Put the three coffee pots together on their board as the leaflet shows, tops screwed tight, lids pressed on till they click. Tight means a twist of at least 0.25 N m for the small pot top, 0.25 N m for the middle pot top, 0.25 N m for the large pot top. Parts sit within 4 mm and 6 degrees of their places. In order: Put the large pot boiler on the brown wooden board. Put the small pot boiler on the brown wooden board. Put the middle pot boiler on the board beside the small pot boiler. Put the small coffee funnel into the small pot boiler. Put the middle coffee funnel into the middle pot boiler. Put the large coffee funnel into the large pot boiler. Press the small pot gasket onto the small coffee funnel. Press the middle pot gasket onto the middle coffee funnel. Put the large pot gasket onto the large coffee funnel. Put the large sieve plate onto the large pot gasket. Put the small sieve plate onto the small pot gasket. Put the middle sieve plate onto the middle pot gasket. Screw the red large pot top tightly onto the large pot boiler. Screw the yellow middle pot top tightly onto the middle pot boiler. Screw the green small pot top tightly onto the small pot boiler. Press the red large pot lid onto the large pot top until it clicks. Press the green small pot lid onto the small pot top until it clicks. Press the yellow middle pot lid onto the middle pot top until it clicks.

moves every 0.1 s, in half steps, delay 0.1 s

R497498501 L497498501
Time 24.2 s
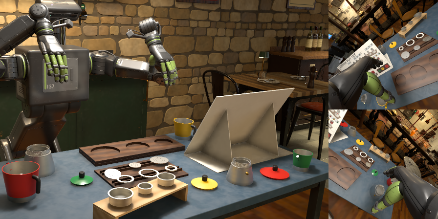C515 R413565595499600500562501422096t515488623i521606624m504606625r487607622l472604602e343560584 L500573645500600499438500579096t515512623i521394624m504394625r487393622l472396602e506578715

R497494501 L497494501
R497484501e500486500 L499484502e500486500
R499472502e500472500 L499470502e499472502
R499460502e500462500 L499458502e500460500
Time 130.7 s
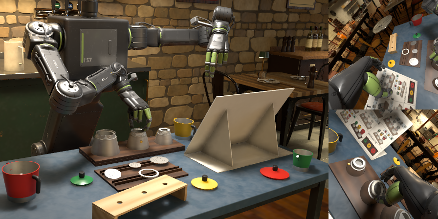C515 R483614623502600499585497447052t515514625i524580625m507580625r490540566l478539560e427577569 L547557614499600500520500598063t515493625i524414625m507414625r490460566l478461560e551533709

hold
hold
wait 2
R496494499 L490506494
R495486491 L481518484500498500500t500505500i500495500m500495500
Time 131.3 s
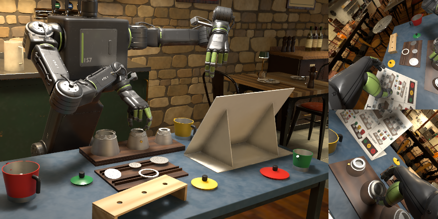C515 R483614623502600499585497447055t515511625i524582625m507582625r490540566l478539560e427576569 L547557614500600500520500598063t515493625i524414625m507414625r490460566l478461560e551533709

R487476473500496500500 L467536468500496500500
R480468453500490500500 L456552455
R470462428500486500500e431452436 L445570444498496499500
R462458410500484500500e403440430 L439578435498494499500
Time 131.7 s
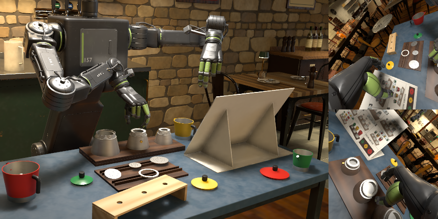C515 R480608613502600499588497453055t515511625i524582625m507582625r490540566l478539560e418570560 L538569604499600500517500598073t515497625i524409625m507409625r490460566l478461560e553536701

R458456400502484501500e379438435 L436580434498492499500
R457456397501482503500e366436447 L436580434498492499500
R455456394499480502500e361436467 L435582436498494499500
R457456395500482500500e361436482 L438580435498494499500
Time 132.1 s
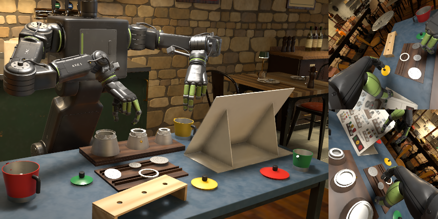C515 R472600594501600499593498464055t515511625i524582625m507582625r490540566l478539560e397560550 L526585591499600499513501599073t515498625i524409625m507409625r490460566l478461560e553541691

R457456395500482500500e371444499 L438580435498492499500
R457456395500482500500 L438582435498492499500
R457456395499482502500 L439580435496494499500
R457458395501480503500 L439582435498494499500
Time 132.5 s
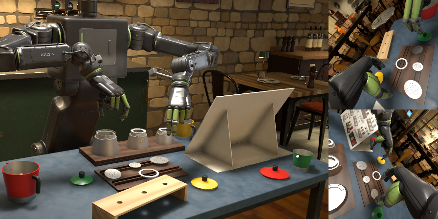C515 R463590570501600500597499477055t515511625i524582625m506582625r490540566l478539560e369547549 L512603577499600499508501600073t515498625i524409625m507409625r490460566l478461560e549549673

R458456398501480503500 L443580437498494499500
R460456398500482500500 L445578442498494499500
R465460409500484500500 L456568455498494499500e457540446
R470466424499484502500 L470554467
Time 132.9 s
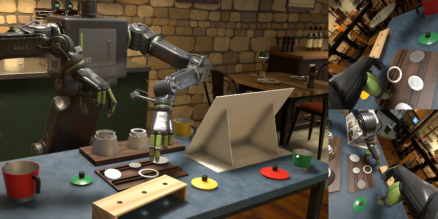C515 R453580545501600501600499491055t515511625i524582625m507582625r490540566l478539560e354541554 L498622562499600498504502600073t515498625i524409625m507409625r490460566l478461560e537563655

R479476449499488502500 L488534482
R488484471497494501500 L495518496498498499500
R494492489
hold
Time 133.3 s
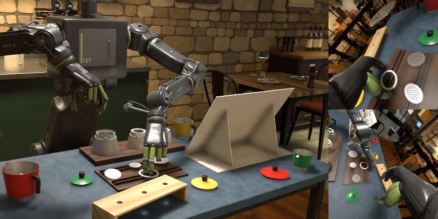C515 R449577536500600500600500497055t515511625i524582625m507582625r490540566l478539560e354540554 L496628560499600498503502600073t515498625i524409625m507409625r490460566l478461560e534566652

R499498502500500500500 L501498503
hold
R501498503
hold
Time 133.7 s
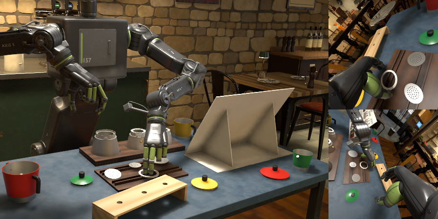C515 R449577536500600500600500497055t515511625i524582625m507582625r490540566l478539560e354540554 L496628559500600498503502600073t515498625i524409625m507409625r490460566l478461560e534566652

hold
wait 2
R502496507 L500498504
hold
hold
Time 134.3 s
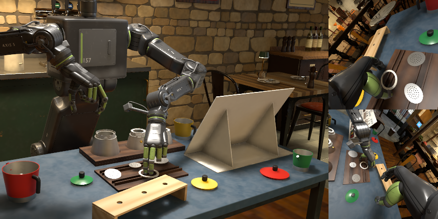C515 R450577537500600500600500497055t515511625i524582625m507582625r490540566l478539560e354540554 L496628560500600498503502600073t515498625i524409625m507409625r490460566l478461560e534566652

L501498503
R501498503
hold
L501502503
L500508504
L499516504
L499522504498500499500
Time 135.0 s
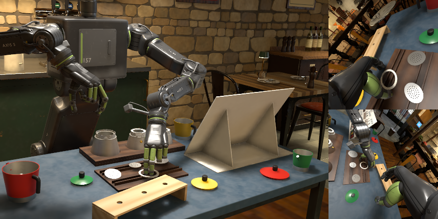C515 R450577537500600500600500497055t515511625i524582625m507582625r490540566l478539560e354540554 L496629560500600498503502600073t515498625i524409625m507409625r490460566l478461560e534567652

L499518502
L499512502t500496500i500504500m500505500
Li500505500
L500500504500502500500m500505500
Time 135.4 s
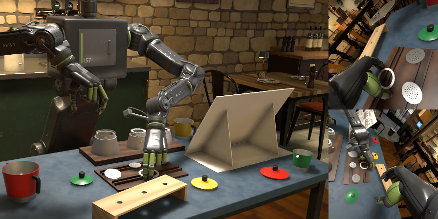C515 R450577537500600500600500497055t515511625i524582625m507582625r490540566l478539560e354540554 L496633560500600497503503600072t515497625i524410625m507410625r490460566l478461560e533569652

L501498503500504500500t500496500i500503500
Lm500502500r500500499l500500499
Lr500500497l500500498
Lt500497500i500502500m500502500
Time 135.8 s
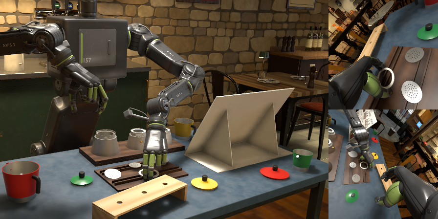C515 R450577537500600500600500497055t515511625i524582625m507582625r490540566l478539560e354540554 L496633560500600497504503600063t515493625i524414625m507415625r490460566l478461559e533569652

Lr500500497l501500498
Lm500502500r500499498l501500498
Lr500499498
L499492504t500497500m500502500
L499486504500502500500
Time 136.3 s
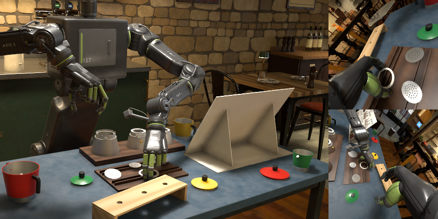C515 R450577537500600500600500497055t515511625i524582625m507582625r490540566l478539560e354540554 L496633560500600497504503600062t515493625i524415625m507415625r490459562l479461556e533569652

L494472509500504500500
L486460518500508500500
L472446532500516500500
L458436546500522500500e525462514
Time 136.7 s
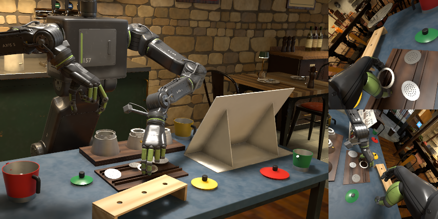C515 R450577537500600500600500497055t515511625i524582625m507582625r490540566l478539560e354540554 L495628561500600497508503600062t515493625i524415625m507415625r490459562l479461556e535567653

L449430558500528500500e525458514
L440432565500532500500e522462515
L435444571502532501500e518470514
L432456574502532501500e512478509
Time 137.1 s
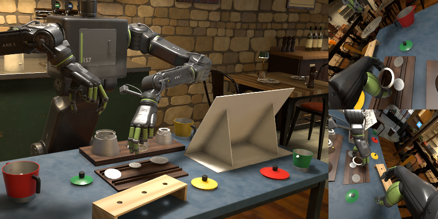C515 R450577537500600500600500497055t515511625i524582625m507582625r490540566l478539560e354540554 L484614573500600497527503596062t515493625i524415625m507415625r490459562l479461556e540559657

L426474578502534501500e506492507
L425488582502534501500e503496503
L425498582502532501500
L429502577500530500500
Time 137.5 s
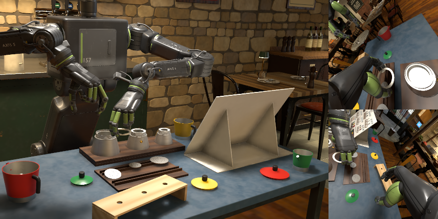C515 R450577537500600500600500497055t515511625i524582625m507582625r490540566l478539560e354540554 L466608592499600497553503585062t515493625i524415625m507415625r490459562l479461556e542556659

L443508564502524501500
L458510546502516501500
L477510525499510502500
L491508512
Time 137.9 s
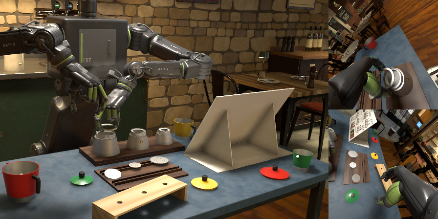C515 R450577537500600500600500497055t515511625i524582625m507582625r490540566l478539560e354540554 L455610603499600498565502576062t515493625i524415625m507415625r490459562l479461556e540560658

L498506506502502501500
hold
hold
hold
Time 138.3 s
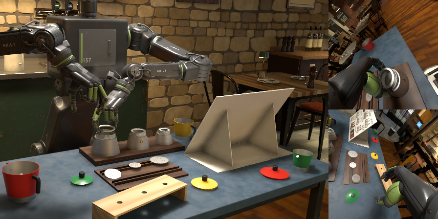C515 R450577537500600500600500497055t515511625i524582625m507582625r490540566l478539560e354540554 L454611604498600499566502575062t515493625i524415625m507415625r490459562l479461556e540560658

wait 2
L501498503498498499500
L499500504
L499502504498500499500
L499504504
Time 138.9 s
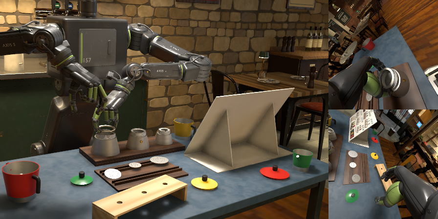C515 R450577537500600500600500497055t515511625i524582625m507582625r490540566l478539560e354540554 L454611604499600498566503575062t515493625i524415625m507415625r490459562l479461556e540561658

L499504502498500499500
L501504503
Lt500498500
L501500503500502500500t500499500i500501500m500501500
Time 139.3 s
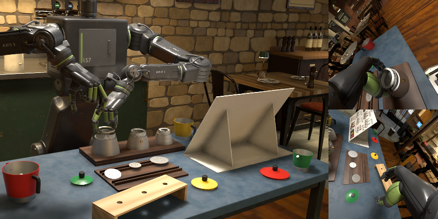C515 R450577537500600500600500497055t515511625i524582625m507582625r490540566l478539560e354540554 L454613604499600497566503575062t515493625i524415625m507415625r490459562l479461556e540562658

Lt500501500i500499500m500499500
Lt500503500i500496500m500496500
L499496504t500505500i500494500m500494500
L499494504t500505500i500494500m500494500r500500502l500500502
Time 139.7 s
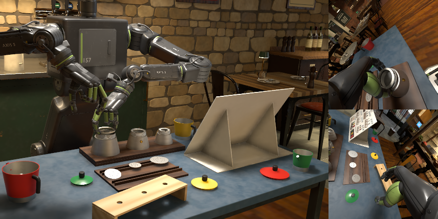C515 R450577537500600500600500497055t515511625i524582625m507582625r490540566l478539560e354540554 L454613604499600497567503574065t515494625i524414625m507414626r490459562l479461556e540561658

Lt500503500i500497500
L501496503
Lr500500502l500500502
hold
Lr500500502
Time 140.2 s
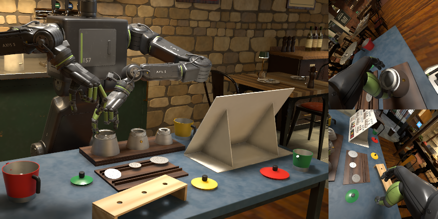C515 R450577537500600500600500497055t515511625i524582625m507582625r490540566l478539560e354540554 L454612604499600497567503574075t515498625i524408626m507408625r490459565l479461559e540561658

hold
L504494501
L511490500500496500500
L532486495500488500500
L556486488500480500500
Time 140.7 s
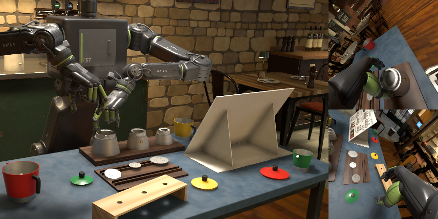C515 R450577537500600500600500497055t515511625i524582625m507582625r490540566l478539560e354540554 L456611604499600497565503576075t515498625i524408626m507408625r490459566l479461559e540560658

L585490480500468500500t500497500i500501500m500502500r500500499l500500499e529480548
L607496473500460500500t500501500i499500500m499500500r500501500l501500500e529482558
L617510471500456500500t500497500i500502500m500502500r500500499l500500499e522496560
L614528472500454500500t500500499i500501500m500500499r500500501l500500501e514508553
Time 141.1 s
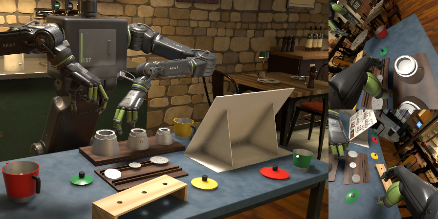C515 R450577537500600500600500497055t515511625i524582625m507582625r490540566l478539560e354540554 L479610597500600497540503592074t515498625i523409625m506409626r490460566l479461559e547557672

L606548475500454500500t500499500m500500499e505520541
L596560475500456500500t500501500i500499500m500499500
L576560482500466500500
L554552489498474499500
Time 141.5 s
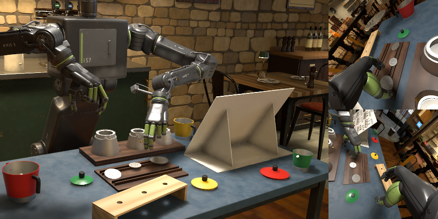C515 R450577537500600500600500497055t515511625i524582625m507582625r490540566l478539560e354540554 L498621592500600498512502599073t515497624i524409626m506409625r490460566l478461560e548561678

L530534495498484499500
L512518498
L502506501
hold
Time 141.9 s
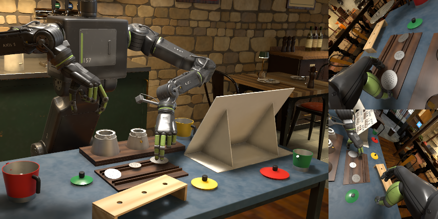C515 R450577537500600500600500497055t515511625i524582625m507582625r490540566l478539560e354540554 L504628590500600498503502600073t515497624i524409626m506409625r490460566l478461560e546565680

hold
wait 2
L499504502
L499510502
L499518502
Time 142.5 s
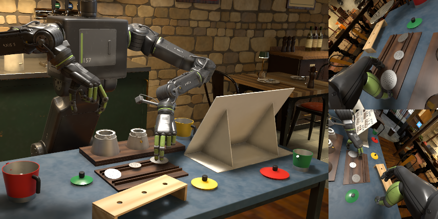C515 R450577537500600500600500497055t515511625i524582625m507582625r490540566l478539560e354540554 L504629590500600498503502600073t515497624i524409626m506409625r490460566l478461560e546566680

L502522501
L502520501
L499514502t500495500i500504500m500505500
hold
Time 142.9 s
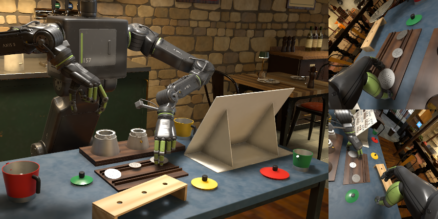C515 R450577537500600500600500497055t515511625i524582625m507582625r490540566l478539560e354540554 L504633590500600498503502600073t515497624i524409626m506409625r490460566l478461560e545568680

L499500502498502499500t500495500i500504500m500505500
Lt500498500i500501500m500501500
L501498503500502500500t500497500i500501500m500501500r500500498l501500498
Li500501500r500500497
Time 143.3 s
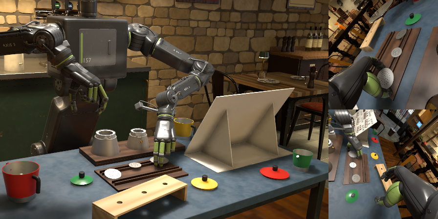C515 R450577537500600500600500497055t515511625i524582625m507582625r490540566l478539560e354540554 L504634590500600497504503600064t515493624i524413625m506413625r490460566l478461560e545569680

Lm500502500l500500498
Li500502500r500500498l500500498
Lt500498500
Lt500497500m500502500
L499492504
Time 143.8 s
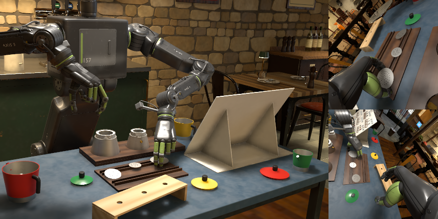C515 R450577537500600500600500497055t515511625i524582625m507582625r490540566l478539560e354540554 L504634590500600497504503600063t515492624i524414625m506414625r490460563l479461557e545568680

L497484503500502500500
L490470505500506500500
L477454508500512500500e511470494
L456436515500520500500
